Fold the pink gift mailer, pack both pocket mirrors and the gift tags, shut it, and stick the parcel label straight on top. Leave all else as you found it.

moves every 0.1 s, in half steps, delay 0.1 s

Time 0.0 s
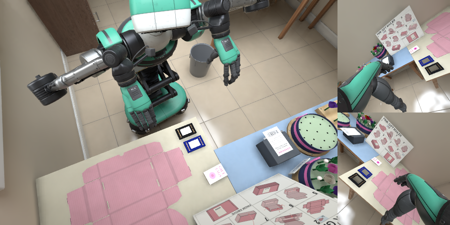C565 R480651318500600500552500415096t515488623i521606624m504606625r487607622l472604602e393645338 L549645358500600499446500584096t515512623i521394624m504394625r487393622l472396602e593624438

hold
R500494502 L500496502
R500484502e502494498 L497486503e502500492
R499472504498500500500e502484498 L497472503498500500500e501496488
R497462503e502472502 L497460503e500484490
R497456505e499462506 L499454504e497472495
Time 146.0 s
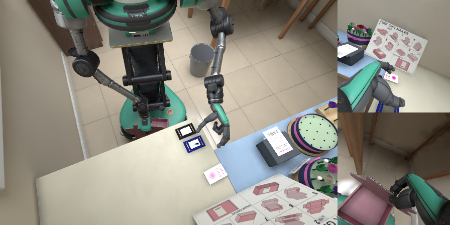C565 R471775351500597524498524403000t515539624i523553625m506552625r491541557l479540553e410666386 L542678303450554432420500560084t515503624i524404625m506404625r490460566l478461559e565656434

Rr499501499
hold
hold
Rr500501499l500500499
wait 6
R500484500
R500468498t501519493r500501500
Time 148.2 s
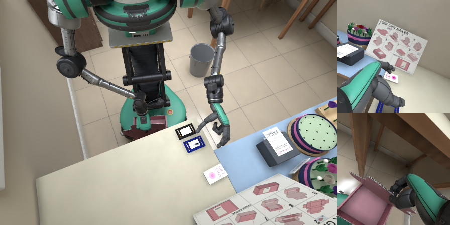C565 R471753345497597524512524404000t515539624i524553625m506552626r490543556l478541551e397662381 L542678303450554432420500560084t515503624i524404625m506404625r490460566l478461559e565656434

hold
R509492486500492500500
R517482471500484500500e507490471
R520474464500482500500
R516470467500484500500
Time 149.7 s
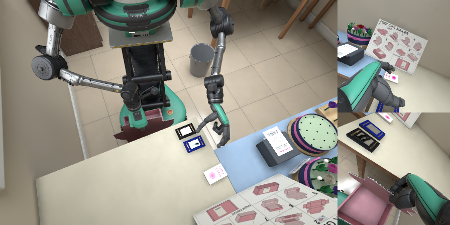C565 R469707332493597523530524408000t515539624i523553625m506552626r490543556l478541551e382648367 L542678303450554432420500560084t515503624i524404625m506404625r490460566l478461559e565656434

R488406491502498500500e484472480
R489406493
R491408494502496502500
R494408492
R494408492
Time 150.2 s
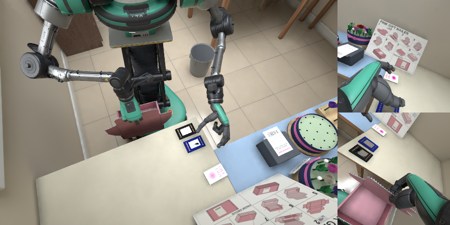C565 R466681330492597523532524408000t515539624i523553625m506552626r490543556l478541551e379641361 L542678303450554432420500560084t515503624i524404625m506404625r490460566l478461559e565656434

R493408494500498500500
R495408495
R495408495502498500500e509470469
R495408495502498500500
R494408492e508456463
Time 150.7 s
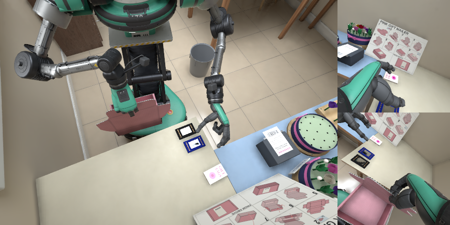C565 R465659329492597523533524409000t515539624i523553625m506552626r490543556l478541551e381635355 L542678303450554432420500559084t515503624i524404625m506404625r490460566l478461559e565656434

R495408493500496502500e499434457
R496410489e496414456
R502416474502496500500e499412461
R508430455e507424467
R518452436502496500500e521450472
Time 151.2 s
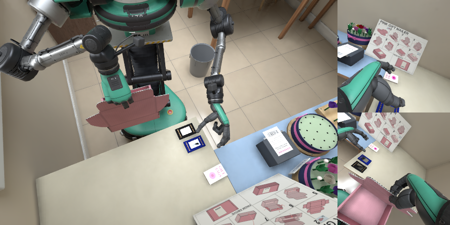C565 R465637323491597523535524410000t514540624i523553625m506552626r490543556l478541551e381615344 L542678304450554432420500559084t515503624i524404625m506404625r490460566l478461559e565656434

R525474424500496500500e534474475
R529494418500496500500e535490479
R529504418500496500500
R529506418498496500500
R529506416498496500500
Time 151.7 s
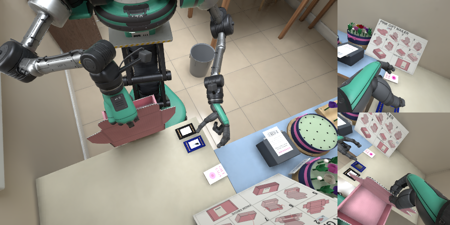C565 R472635303490597523539525411000t514539624i523553625m506552626r490543556l478541551e392611339 L542678303450554432420500559084t515503624i524404625m506404625r490460566l478461559e565656434

R529506416
R531508417498496500500
R531508417
R529510418498496500500
R524516430
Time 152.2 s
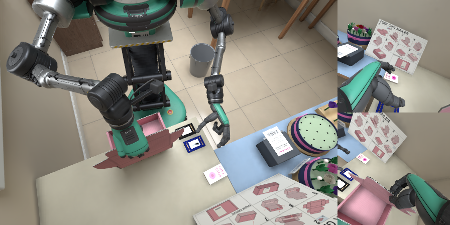C565 R481637279489597523542525413000t514539624i523553625m506553626r490543556l478541551e406608335 L542678303450554432420500559084t515503624i524404625m506404625r490460566l478461559e565656434

R519526445498498498500
R511538468
R503542488
R500530498
hold
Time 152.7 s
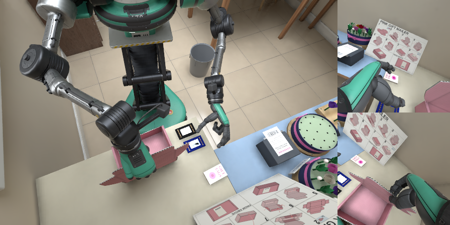C565 R483644274490597523543525413000t514539624i523553625m506552626r490543556l478541551e412610335 L542678303450554432420500559084t515503624i524404625m506404625r490460566l478461559e565656434

hold
R500500502
hold
L493498505500502500500t500498500i500504500m500503500
R500508500 L463494527500512500500t500492500i500510500m500509500
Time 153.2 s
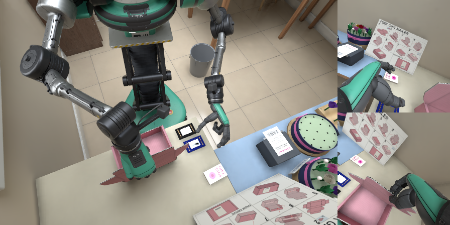C565 R483645274490597522543524413000t514539624i523553625m506552626r490543556l478541551e411610335 L541678304449554433420500561080t515501625i523407625m506406625r490460566l478461559e565656434

R500518500 L432488548499524496500t500488500i500513500m500512500
R500520502 L417490549496538483500t500489500i500513500m500512500
R500516502 L418494535491548467500t500489500i500512500m500512500
R500512500 L431498515487552456500t500490500i500505500m500506500e559456466
R500510498 L442502501485552449500t500492500i500504500m500505500
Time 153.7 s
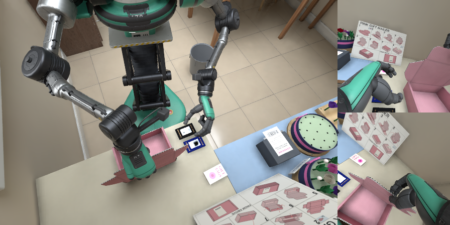C565 R483649274490597522543524413000t515539624i523553625m506552626r490543556l478541551e411612335 L523677313442563448446517582048t515485625i524424625m506422625r490460566l478461559e574649435

R500506498 L452504493483552447500t500497500m500504500
L455506492483552447500t500501500i500500501m500501500
R500504502 L457506490484550445500t500494499i500503500m500503499r500500499l501500499
L457506490484550445500t500498500i500501500m500501500r500500501l501500500
L457506490484550445500t500495499i500503499m500503499r500500499
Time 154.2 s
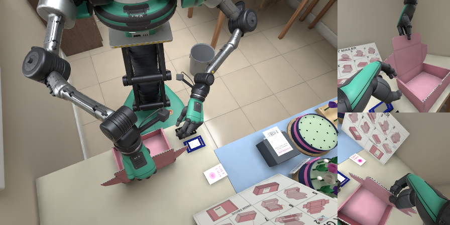C565 R483649274490597522543524413000t514539624i523553625m506552625r490543556l478541551e411612335 L511679312457582462502543590038t515479624i524426625m506426625r490460566l479461559e583639419

L459508489481550447500t500501500i500499500m500500501r500500501
L457506490481550447500i500499500
L455506490484550445500
L455506492484550445500
L455510492483550447500
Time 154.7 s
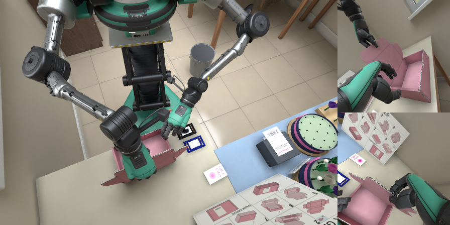C565 R483649273490597522543524413000t514539624i523553625m506552625r490543556l478541551e411612335 L499682309487592462565537567039t515480624i524426625m506426626r490460567l479461559e584629399

L453510489483550447500
Rt500519492i498493497m499490494 L450510485483550447500t500501500
L441514470483546449500
L435518453485540456500
L433518432492526472500e418474410
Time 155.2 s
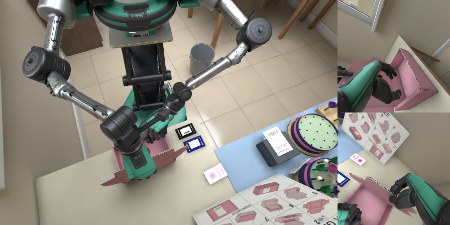C565 R483649274490597522543524413000t514540624i523553625m506552625r490543556l478541551e411613335 L487685302508587452594510533040t515480624i524426625m506426626r490460567l479461559e574621376

L437520416496512489500e413484423
L443532415
L453548428
L471566455
L489580483
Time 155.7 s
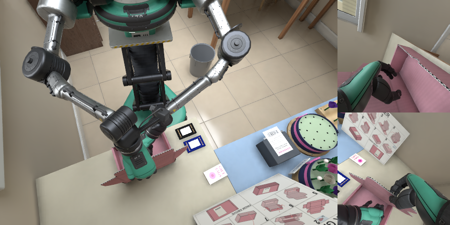C565 R483649273490597522543524413000t514540624i523553625m506552625r490543556l478541551e411612335 L474695283510586450596505528040t515480624i524426625m506426626r490460567l479461559e553621362

L498576500
R500504502500500502500 L500560502
L502546500
L500536500
R498504500 L502522500
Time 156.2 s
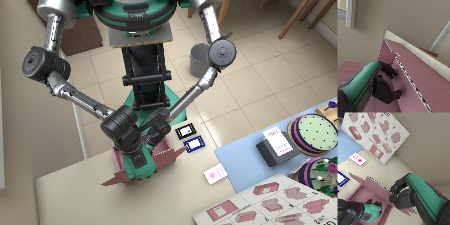C565 R483649274489597521542524413000t514540624i523553625m506552625r490543556l478541551e411612335 L473709283509586449596506528040t514481624i523428625m506426626r490460567l479461559e547629363

hold
Li502498501
hold
Rt500514494i499495498m500492496 Lt502499501
Rt500505499i500498500m500497499
Rt500499500i500501500m500501500 Li503497502
Rt500499500i500501500 Li503497501
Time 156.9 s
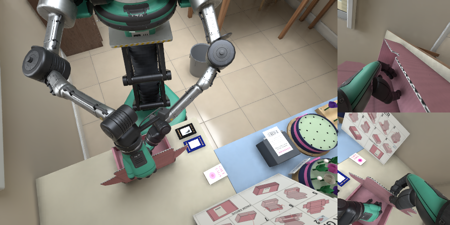C565 R483649274489597521542524413000t514538625i523554625m506553625r490543556l478541551e411613335 L473709283509586449596507528039t514480625i523427625m506426626r490460567l479461559e547629363

Rt500499500i500502500m500502500
Rt500499500i500503500m500503500 Lt502499500i503496501
Rt500495500i500506500m500507500r500499501l500499501
Rt501489499i500512500m500512500r500500503 Li503495501
Rt501485500i501516501m500516501r500498506l500499504 Lt502500500
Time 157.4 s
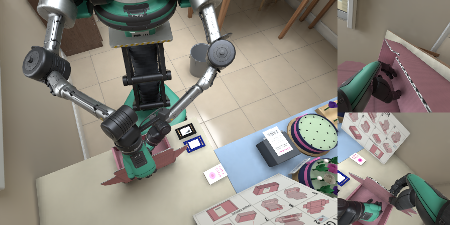C565 R483650274489597522542524413010t514534624i523559625m506558625r490543557l478541551e411613335 L473709283508586449596507528039t515480625i524428625m506426626r490460567l479461559e547629363

Rt501483500i501518500m500518500r500499503
Rt500483500i501518500m500518500r500497504l501499506
Rt500482500i500518500m500518500r500498504 Li502494501
Rt500482500i500518500m500517500l501499504
Ri500511500m500512500
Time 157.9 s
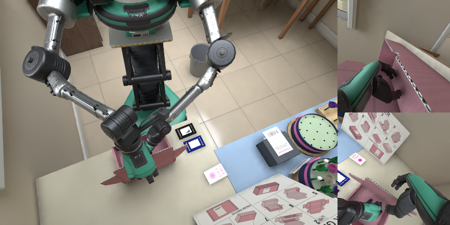C565 R483650274489597522542524413071t515504625i524591626m506590626r490539564l479539559e411613335 L473709283508586449596507528039t515480625i524427625m506426626r490460567l479461559e547629363

Rr500501501 Lt503500500
Rr500501501
Lt503500499i503493500
hold
R501498496
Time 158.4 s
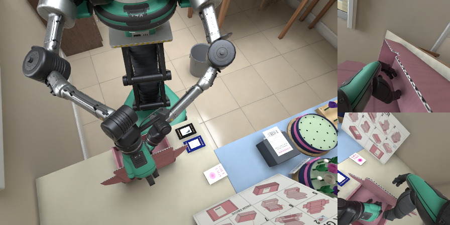C565 R483650274489597522542524413083t515498624i524596625m506596626r490540566l479539560e411613335 L474709283508586449596507528039t515480624i524426625m506426626r490460567l479461559e547629363

R500480498 Li502494501
R498460498 Li502494502
R494450492501502496500
R485452484501504488500 Lt503501501i502493502
R459470462501514469500
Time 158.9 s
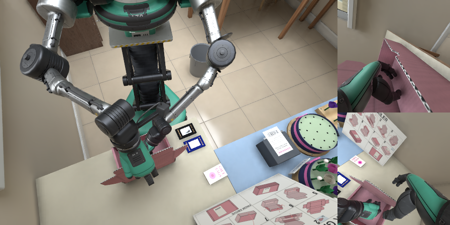C565 R482640273493597522542523412083t515498624i524596625m506596626r490540566l479539560e410609335 L474709283508586449596507528039t515480624i524426625m506426626r490460567l479461559e547629363

R434490440501526449500
R418506426502532437500
R414510425502532435500 Lt502502501
R418512426500532434500
R420516427500532436500 Li503492501
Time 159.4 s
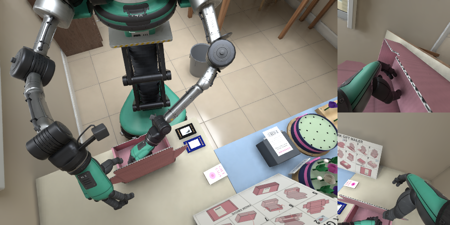C565 R465639256547586518526506404083t515498624i524596625m506596626r490540566l479539560e394620341 L474709283509586449596507528039t515480624i523427625m506426626r490460567l479461559e547629363

R420524427502532437500
R422534429501530439500
R433554442500524453500 Li503492501
R450572456499518469500 Lt502502500
R468586470500510484500
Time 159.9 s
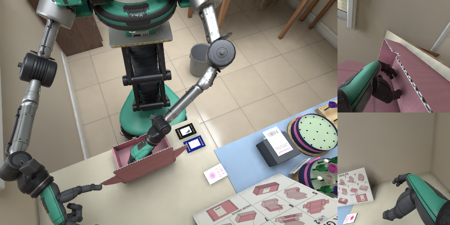C565 R447651240583555502503500400083t515498624i524596625m506596626r490540566l479539560e393630345 L474709283509586449596507528039t515480624i524427625m506426626r490460567l479461559e547629363

R478592481 Lt501503501
R484594488 Lt501503501i503491501
R490590492
R500576500 Lt501503500
R513558507 Lt501503500
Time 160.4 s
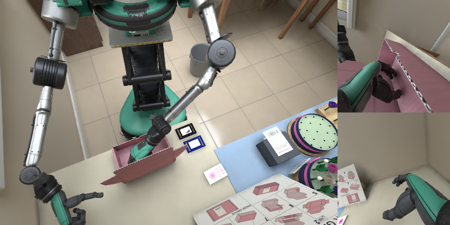C565 R445672239584554502503500400083t515498624i524596625m506596626r490540566l479539560e402632344 L474709283509586449596507528039t515480625i524427625m506426626r490460567l479461559e547629363

R521550515
R523542515 Lt501503500
R514526509
R506510501 Li503490501
R500502498
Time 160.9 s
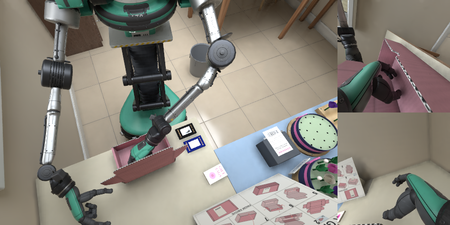C565 R449679242584554502502500400083t515498624i524596625m506596626r490540566l479539560e403636346 L474709283508586449596507528039t515480624i524427625m506426626r490460567l479461559e547629363

hold
R498504500 Lt501503501
R491504514e471516518
R484504533500498498500
R482502545500496498500 Lt501504500
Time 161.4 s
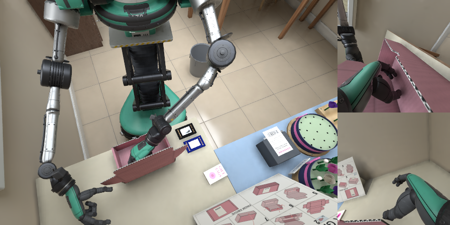C565 R447679247584554502503500400082t515498624i524596625m506596626r490540566l479539560e397640350 L474709283509586449596507528039t515480625i524426625m506426626r490460567l479461559e547629363

R488502546500494498500
R494502546500494500500
R502502546502492500500t500498500 Li503489501
R511502541502488500500
R516502536500488498500t501494499
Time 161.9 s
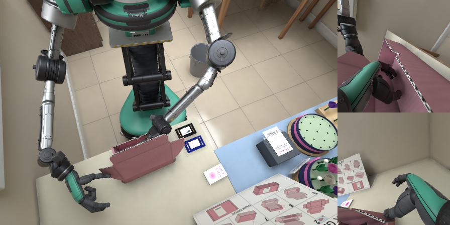C565 R446679257583555507509500400077t513504625i524596625m506596626r490540566l479539560e388645360 L474709283508586449596507528040t515481624i524427625m506426626r490460567l479461559e547629363

R513504523500492498500t502492499
R510504510t504489499
Rt505486498 Lt501502501i503488501
Rt506484498
R504502501t506483497
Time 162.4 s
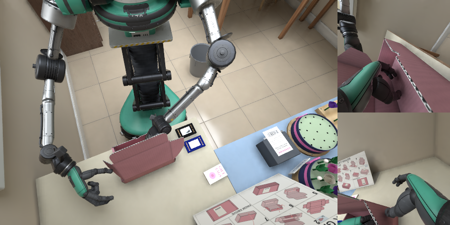C565 R447679260583554510512499401075t512505625i524596625m506596626r490540566l479539560e387646361 L474709283508586449596507528040t515481624i524427625m506426626r490460567l479461559e547629363

Rt507482497
Rt506485497
Rt504491498
Rt502495499
Rt501499500
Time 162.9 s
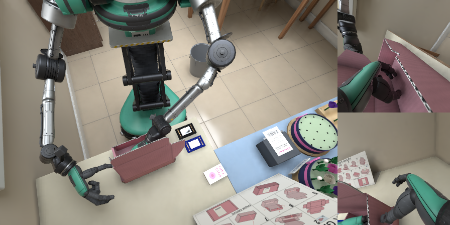C565 R448679261583554510513500401091t518489623i524596625m506596626r490540566l479539560e387646361 L474709283509586449596507528039t515480625i524426625m506426626r490460567l479461559e547629363

R504504499500498500500t500501500 Lt501503500i503488501
R519504508500492500500t499502500
R531502515500488500500t498503501
R542502515500488500500t498504501
R543502510500488500500t499504501
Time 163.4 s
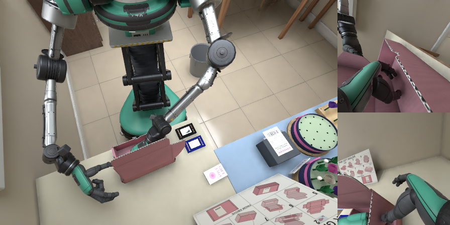C565 R453679264582554516520500402088t516493624i524596625m506596626r490540566l479539560e389647361 L474709283508586449596507528040t515480624i524426625m506426626r490460567l479461559e547629363

R545502502500488500500t500504500
R544502494500490500500t500504500
R546504488500492500500
R541502481500494500500t500503501
R537502473500496500500
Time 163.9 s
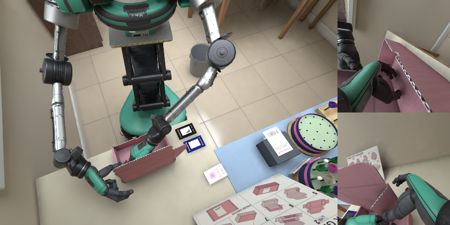C565 R465679263581554525529500404084t514497624i524596625m506596626r490540566l479539560e397645355 L474709283508586449596507528040t515480624i524426625m506426626r490460567l479461559e547629363

R530502468
R524502464
R518502465t501503501
R514502466
R510502472
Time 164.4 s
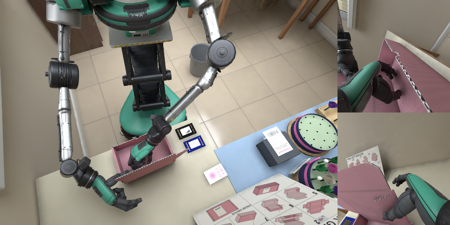C565 R471679256580554525530500405085t514496624i524596625m506596626r490540566l479539560e408638347 L474709283508586449596507528040t515480624i524426625m506426626r490460567l479461559e547629363

Rt501505501
hold
Rt502506500
hold
R496504501t502506500
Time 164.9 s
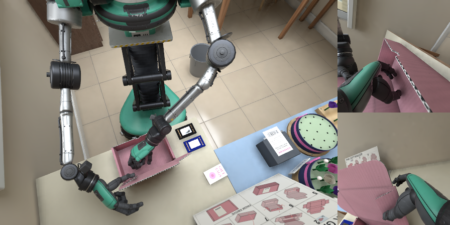C565 R471679255580554525530499405084t515497624i524596625m506596626r490540566l479539560e410636346 L474709283508586449596507528040t515480624i524426625m506426626r490460567l479461559e547629363

R482502518
R463502535502500500500t502505501e435538541
R452504542e428534547
R446504539500502498500t500502501
R443504534500504498500 Li503489501
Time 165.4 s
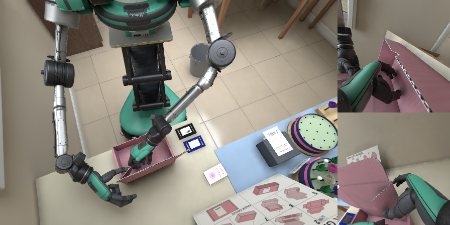C565 R461679264581554523528499404079t517501625i524596625m506596626r490540566l479539560e396644355 L474709283508586449596507528040t515480624i524426625m506426626r490460567l479461559e547629363

R437504525502504500500t499499500
R430504511502506500500t499498500
R424502499500508498500t499497500
R422502493500508498500t499497500
R422502501500506500500
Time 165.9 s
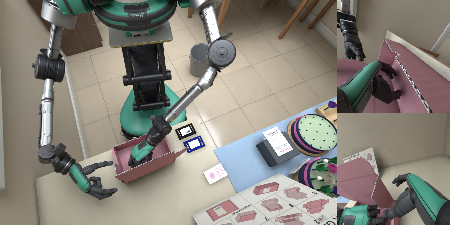C565 R442679265582554518522499402082t515498625i524596625m506596626r490540566l479539560e385646362 L474709283508586449596507528040t515480624i524426625m506426626r490460567l479461559e547629363

R429502531502500500500
R438504566502496500500e437502562 Lt502503501
R448504587500492498500e431500577
R460502585500492498500 Li503490501
R480502551 Li503490501
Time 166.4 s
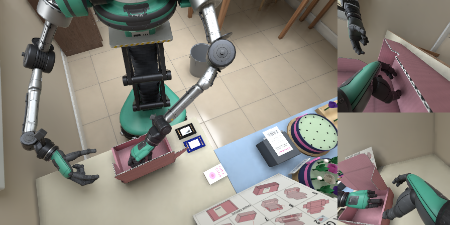C565 R428679283581555521525499403083t515498625i524596625m506596626r490540566l479539560e370646377 L474709283509586449596507528040t515480625i524425625m506426626r490460567l479461559e547629363

R495502515502496500500
hold
Lt502504500
hold
R501502496500500498500
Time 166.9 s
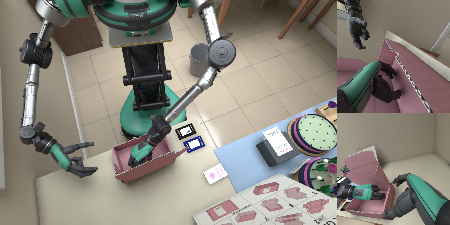C565 R428679284581555522526500404083t515498625i524596625m506596626r490540566l479539560e369645378 L474709283509586449596507528040t515481624i524425625m506426626r490460567l479461559e547629363

R499504496
Li503490501
R499504496
Li503491501
Lt502502501
R498502498t500499500i500499500m500499500 Lt502504501i503489501m500498500
Rt500504500i500493500m500494500 L502508502t502510500i503483500m500493500
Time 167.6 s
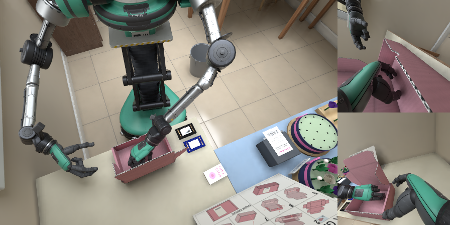C565 R428679284581554522526500404083t515497625i524596625m506596626r490540566l479539560e369646378 L474709283509586449596507528040t515481625i524425625m506426626r490460567l479461559e547629363

Rt500510500i500488500m500488500 L501492504t502518500i503476499m500487500
Ri500488500m500488500 L496470509t502524498i503470496m500484499
Rt500508499i500488500m500488500 L495448513t501521498i500484498m500485500
Rt500509500i500490500m500489500 L494438527t499507500i497500501
Rt500509500i500495500m500495500 L500436537t498498501i497508502m500496500
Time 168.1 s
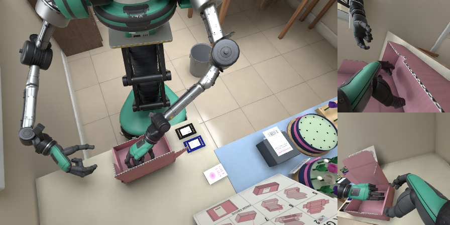C565 R428679283581554522526500404052t515510625i524577626m506578626r490540566l479539560e369646378 L473700286510586450596506528093t517508624i526396624m507405626r490460567l479461559e552627364

Rt500501500 L514438554i498508502
Rt500511498i499493499m500494498r500500499l500500499 L536440569t499497500e575476531
R511502505484486507500t500502500i500498500m501498500r500500501l500501500 L552446579503494505500t500498500
R526502512462468516500t500504500r500500501 L562450581507488514500i500501500
R537500517448456521500 L563460565512474527500
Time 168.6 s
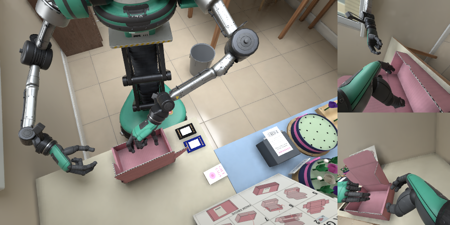C565 R430680285576561524537490407040t515518624i524573625m507574625r490540566l479539559e371647377 L482685304508587451594510532083t515502624i524404626m507404625r490460567l479461559e571623375

R541500519444452522500 L564472543515462542500
R540504521444452520500l500499500 L560484526517454551500
R538504521444452520500 L556490517519450553500
R538504521444452522500 L553492512519450553500
R538502521444452522500 L553494512519450553500
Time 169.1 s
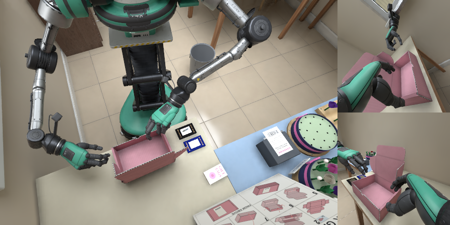C565 R439682290553584515575462445039t515519624i524574626m507574626r490540566l478539560e375648374 L496680312486592462564538567083t515502624i524404626m507404625r490460567l479461559e584630398

R538504523444452520500 L553496512518450555500
R538504523444452520500 L553496512516450555500
R537506525446452523500 L553496512517450553500
R536506524446452523500 L552496514519450553500
R538508523444452520500e499494494 L552498514518450555500e489526575
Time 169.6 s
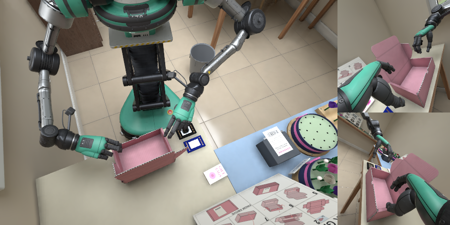C565 R448683294535593492593464497039t515519624i524574626m507574626r490540566l478539560e377649372 L507678315461585463513544589083t515502624i524404626m507404625r490460567l479461559e585637419

R540508521444452520500 L552498514516450555500
R550512515446452521500 L551498511517450553500
R566516507450456520500 L551498511519450553500
R583516486464468514500 L554500504519450553500
R594518464482484506500 L561502493519448553500
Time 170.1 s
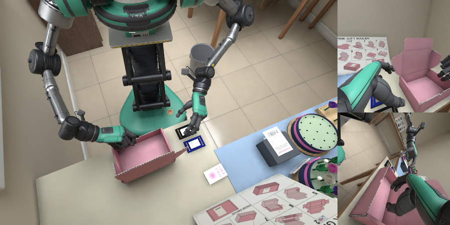C565 R461686296529587461588492547039t515519624i524574626m507574626r490540566l478539560e382649368 L519676318442567453456523587083t515502624i524404626m507404625r490460567l479461559e579644436

R595528452 L563504467515456544500
R588540454 L563506436509468531500e482524471
R563560467 L561508411505480515500e495516439
R530578484 L556508404501488504500e499510424
R505580497 L547506402500492500500e496506419
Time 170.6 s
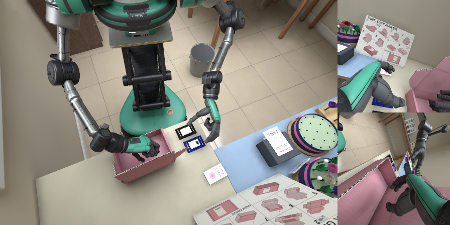C565 R482697287529586459586495551039t515519624i524574626m507574626r490540566l478539560e402650359 L535677304440554440429500571083t515502624i524404626m507404625r490460567l479461559e575649428

R498568502 L536504402
R498550500 L515502407
R498540500 L492504416500502498500
R500524500 L469502438500504498500
L456502459
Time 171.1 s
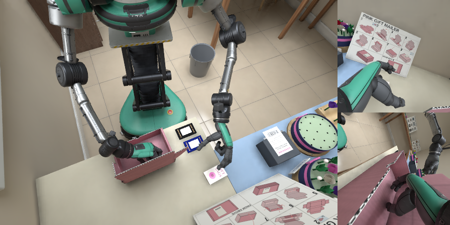C565 R482710287530586459586494551039t515519624i523573625m507574626r490540566l478539560e406652360 L540678280441554440428500570083t515502624i524404626m507404625r490460567l479461559e570650408

Ri501502501 L448504474
L447502480
Ri502503501 L462500487
L483502494
Ri502504501
